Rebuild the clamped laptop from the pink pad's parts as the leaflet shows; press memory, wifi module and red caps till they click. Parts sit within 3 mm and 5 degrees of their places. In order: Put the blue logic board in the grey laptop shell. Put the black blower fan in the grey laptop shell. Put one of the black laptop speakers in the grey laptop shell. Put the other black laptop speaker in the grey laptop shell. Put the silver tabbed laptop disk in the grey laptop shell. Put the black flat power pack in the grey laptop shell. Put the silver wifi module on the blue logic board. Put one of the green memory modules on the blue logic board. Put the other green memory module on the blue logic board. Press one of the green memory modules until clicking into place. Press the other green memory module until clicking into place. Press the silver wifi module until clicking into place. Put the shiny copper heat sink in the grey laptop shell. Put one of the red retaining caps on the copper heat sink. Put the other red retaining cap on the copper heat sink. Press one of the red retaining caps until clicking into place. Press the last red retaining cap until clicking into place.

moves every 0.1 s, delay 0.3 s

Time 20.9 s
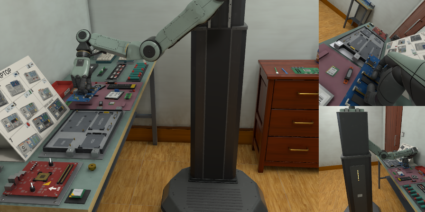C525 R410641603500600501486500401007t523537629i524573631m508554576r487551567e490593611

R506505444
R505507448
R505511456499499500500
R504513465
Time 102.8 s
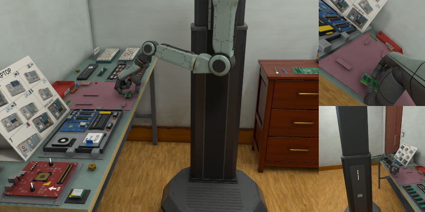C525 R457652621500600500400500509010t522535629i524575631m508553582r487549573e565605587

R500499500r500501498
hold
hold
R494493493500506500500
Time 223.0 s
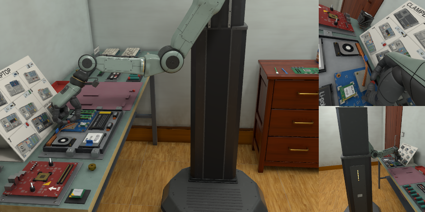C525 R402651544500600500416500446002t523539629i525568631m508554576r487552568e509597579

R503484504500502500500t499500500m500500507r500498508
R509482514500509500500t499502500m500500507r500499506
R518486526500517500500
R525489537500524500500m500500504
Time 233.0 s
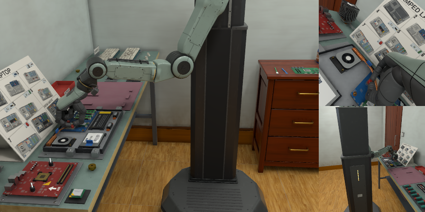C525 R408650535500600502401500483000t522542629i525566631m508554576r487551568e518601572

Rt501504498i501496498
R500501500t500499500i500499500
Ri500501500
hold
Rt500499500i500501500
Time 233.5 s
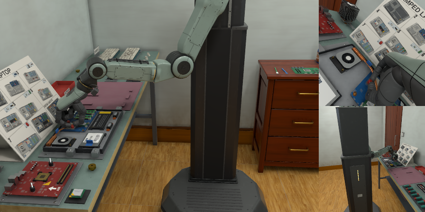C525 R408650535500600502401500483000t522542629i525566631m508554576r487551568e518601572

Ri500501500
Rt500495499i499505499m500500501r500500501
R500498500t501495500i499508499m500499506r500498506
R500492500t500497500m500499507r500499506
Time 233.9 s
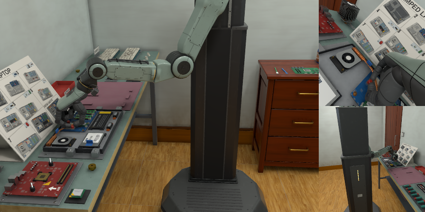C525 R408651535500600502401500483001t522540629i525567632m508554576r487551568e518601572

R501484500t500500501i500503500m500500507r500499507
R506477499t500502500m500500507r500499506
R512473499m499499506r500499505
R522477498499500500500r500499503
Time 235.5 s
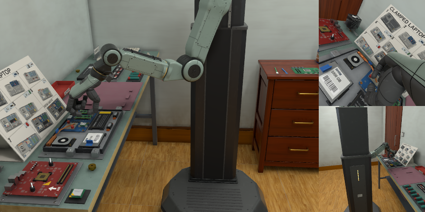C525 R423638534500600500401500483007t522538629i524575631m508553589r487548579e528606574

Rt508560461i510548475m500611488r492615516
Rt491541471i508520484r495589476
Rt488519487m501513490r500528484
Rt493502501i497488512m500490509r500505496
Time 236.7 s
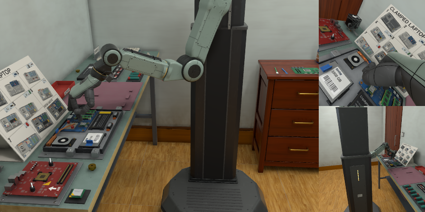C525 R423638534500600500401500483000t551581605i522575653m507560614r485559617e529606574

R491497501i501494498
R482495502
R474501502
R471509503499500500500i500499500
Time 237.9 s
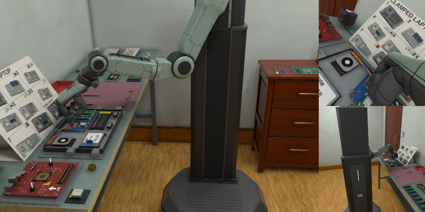C525 R409644535500600499401499483000t527553597i523556649m508553590r486549580e519601573

R503521500i499503501
R504522500
hold
Ri499505502
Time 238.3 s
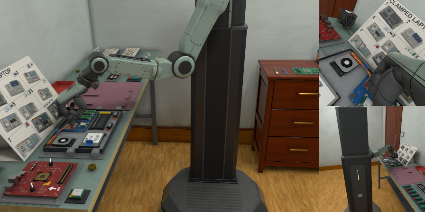C525 R409645535498600498401498483000t527551597i524554648m508553590r486549580e519601573

hold
Ri499507502
R505522500i498510503
R506525500i498509503
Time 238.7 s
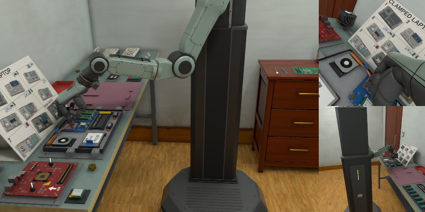C525 R408645535497600498401497483000t527551597i524553647m508553590r486549580e519601573

R507530500
R507533500i498511504
R508534500
R509534500i497514505
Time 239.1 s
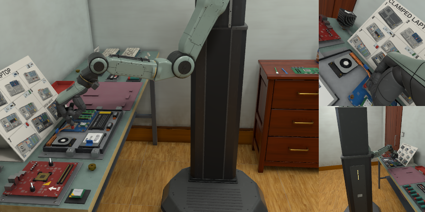C525 R408645535497600498401497483000t527553597i524551646m508553590r486549580e519601573

Ri497515506
R510534500i497516506
Ri497517506
Ri497518506
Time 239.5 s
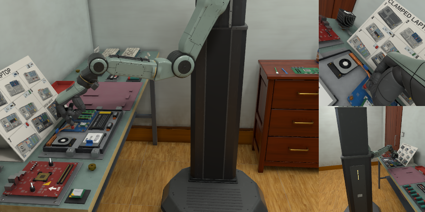C525 R407645535496600497401496483000t527553597i525549645m508553590r486549580e518601573

R507531500i496521506
R506523500i496522506
R505514500i497520505
R504502500i497521505
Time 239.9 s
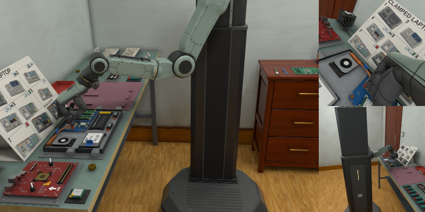C525 R408645535497600497402496483000t527551597i524551646m508553590r486549580e519601573

R501494502i497520505
R494490508i497516503
R490490515i500496499
R488494521i501490498
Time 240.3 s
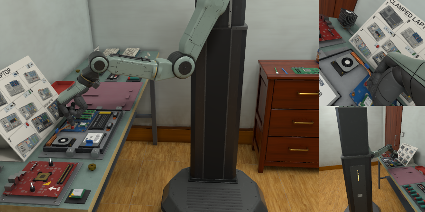C525 R409644535499600498401499483000t527552597i523556649m508553590r486549580e519602573

R488500521i502489497
R490506516
R493510510
R497511504
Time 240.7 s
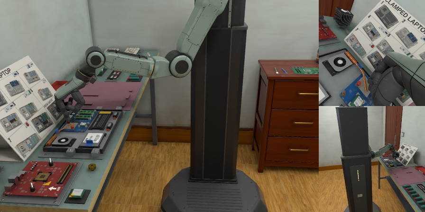C525 R406641541500600499401500483000t527553597i522564651m508553590r486549580e516600575

R500513501
R502515500i500498500
R503520500i500499500
R503524500i499502501
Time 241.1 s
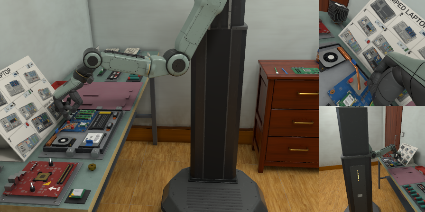C525 R402644546500600499401500483000t527553597i523557649m508553590r486549580e514600576

R504526500i499505502
R505529500
R506530500i499508503
Ri498511504
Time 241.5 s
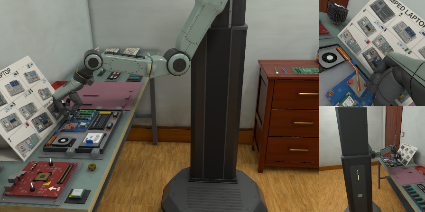C525 R402645546497600498401497483000t527552597i524551647m508553590r486549580e514599576

Ri498512504
Ri497514505
Ri498512504
R506527500i497516505
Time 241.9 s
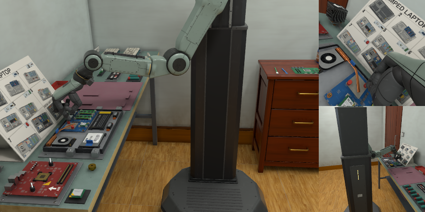C525 R401645546497600497401496483000t527552597i525549646m508553590r486549580e514599576

R506520501i497518505
R507511501i497519506
R506501501i497518506
R504491501502500498500
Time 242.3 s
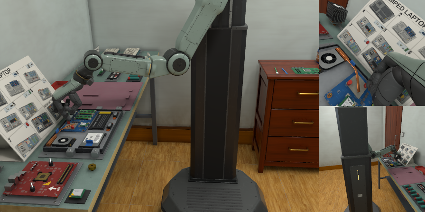C525 R401645546497600497401497483000t527553597i524551646m508553590r486549580e514599576

R502482502i497516503
R503474505501500498500i500497499
R509470512501500496500i502490498
R515469521501501494500i502491498
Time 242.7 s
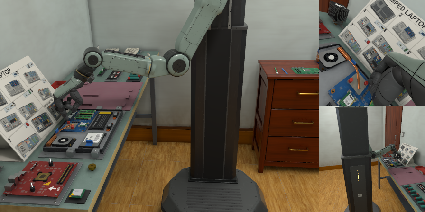C525 R403642546500600499401500483000t527553597i521569652m508553590r486549580e515600576

R521472531502501491500i501495499
R525476538502501490500
R527480540502501490500
R527485539502501490500
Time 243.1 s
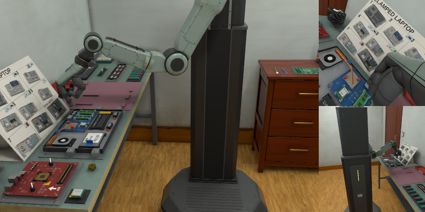C525 R407631551505600500401505484000t527553597i523560650m508553590r486549580e513599578

R524488535502501491500
R521491529501500494500
R517493523501500496500
R512496516
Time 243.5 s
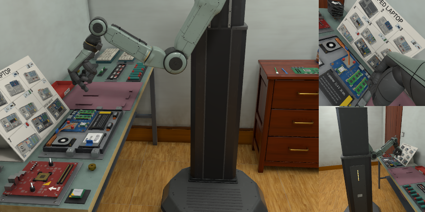C525 R419622568518598502403518486000t527553597i523557649m508553590r486549580e513600583

R506498507
R501500502500500499500
hold
hold
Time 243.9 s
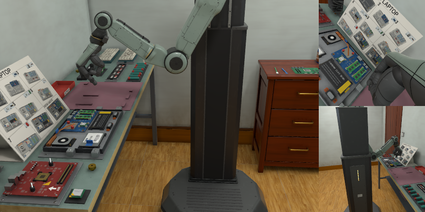C525 R427618579524597503404524486000t527553597i523557649m508553590r486549580e515601587

hold
hold
hold
hold
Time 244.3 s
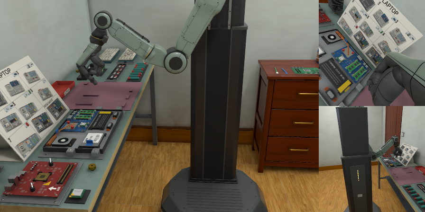C525 R427618579524597503404525486000t527553597i523557649m508553590r486549580e515600587

hold
hold
hold
hold
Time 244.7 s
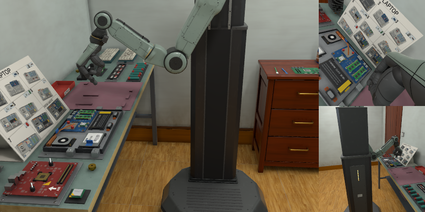C525 R427618579524597503404525486000t527553597i523557649m508553590r486549580e515600587

hold
hold
hold
hold
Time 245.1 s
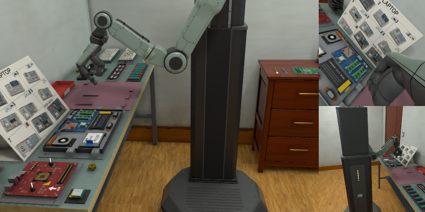C525 R427618579524597503404525486000t527553597i523557649m508553590r486549580e515600587

done
